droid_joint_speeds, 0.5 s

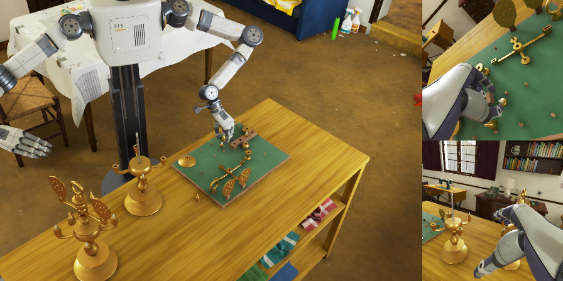R joints 31 63 -13 69 129 -77 -40, 551 -425 1178, 2 69 -72, 79 44 44, 96, tips 15 -12 123, 21 106 124, 4 106 125, -13 107 122, -28 104 102. L joints 55 64 -100 119 14 -71 111, 435 310 896, 0 -1 -100, -87 -49 0, 16, tips 15 -25 125, 15 -69 126, 6 -43 74, -10 -40 66, -22 -39 59. Torso joints 844. Base. Camera 1721 -324 2156, -68 31 -66, 38 93 4

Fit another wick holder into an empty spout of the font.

[0.01, 0.00, 0.00, -0.01, 0.00, 0.00, 0.00, 0.00, 0.000, 0.000, 0.000, 0.000, 0.000, 0.000, 0.000, 0.000, 0.000, 0.000, 0.000, 0.000, 0.000, 0.000, 0.000, -0.05, -0.04, -0.01, -0.07, -0.05, 0.04, 0.03, 0.83, 0.000, 0.002, 0.000, 0.000, -0.003, 0.000, 0.000, 0.000, 0.000, 0.000, 0.000, 0.000, 0.000, 0.000, 0.000, 0.000, 0.000, 0.000, 0.000]
